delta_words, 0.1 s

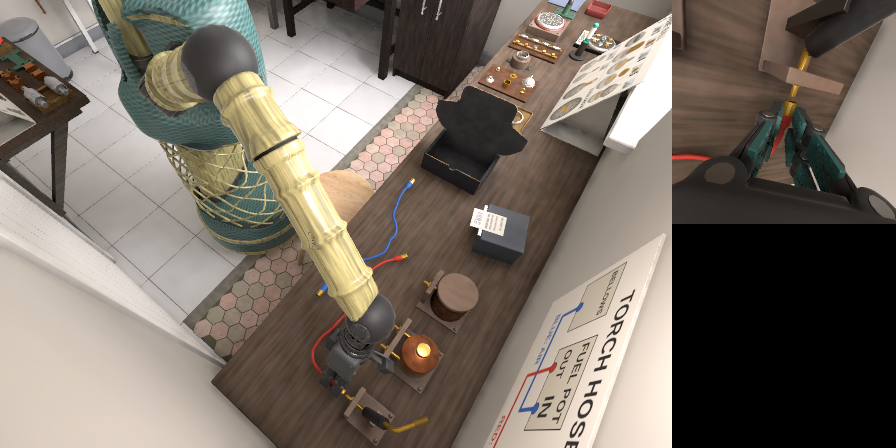R -15 827 99, -28 90 -33, -56 -43 -71, 15. Base. Camera 889, -1 86 51, 100 2 0

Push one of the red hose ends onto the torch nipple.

R right 4 down 1 near 3 close 15 B500500500
